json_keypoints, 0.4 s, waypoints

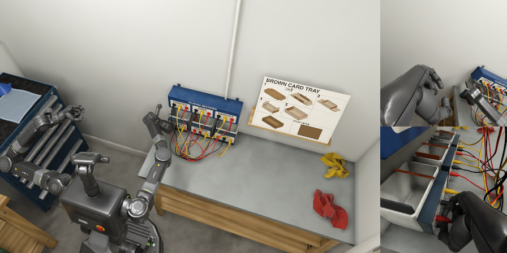R 721 -122 45, 50 6 -86, -8 -99 -12, 2, tips 14 35 106, 20 58 110, 6 45 62, -10 43 56, -22 42 51. L 422 266 372, 31 -85 -42, -94 -35 0, 10, tips 18 -29 107, 18 -64 108, 6 -43 74, -10 -41 65, -22 -39 59. Base. Camera -315 -627 1602, 56 20 -81, 32 -95 -1
{"right": {"points": [660.1, -128.9, 148.2, 721.4, -110.8, 46.1, 719.8, -132.2, 43.5], "thumb": [14.2, 34.7, 106.4], "index": [19.7, 57.5, 109.8], "middle": [6.5, 45.1, 62.4], "ring": [-10.0, 43.2, 55.9], "little": [-22.1, 41.7, 51.1]}, "left": {"points": [384.2, 368.2, 423.1, 407.7, 261.1, 372.3, 435.4, 271.3, 372.2], "thumb": [17.6, -29.4, 106.7], "index": [17.9, -64.4, 107.6], "middle": [6.1, -43.5, 74.1], "ring": [-9.8, -40.7, 65.4], "little": [-21.6, -39.4, 59.4]}, "base": [0.0, 0.0, 0.000]}

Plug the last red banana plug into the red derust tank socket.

{"right": {"points": [660.9, -129.8, 146.1, 721.8, -106.8, 44.2, 719.8, -136.4, 40.8], "thumb": [15.2, 27.9, 107.0], "index": [17.0, 66.4, 108.3], "middle": [6.5, 44.1, 66.4], "ring": [-10.0, 41.2, 58.9], "little": [-21.1, 39.7, 53.1]}, "left": {"points": [384.7, 368.4, 422.9, 408.2, 261.3, 371.9, 436.1, 271.6, 371.9], "thumb": [17.5, -29.3, 106.7], "index": [17.8, -64.1, 107.6], "middle": [6.0, -43.6, 74.4], "ring": [-9.8, -40.8, 65.5], "little": [-21.4, -38.9, 59.6]}, "base": [0.2, 0.1, 0.000]}
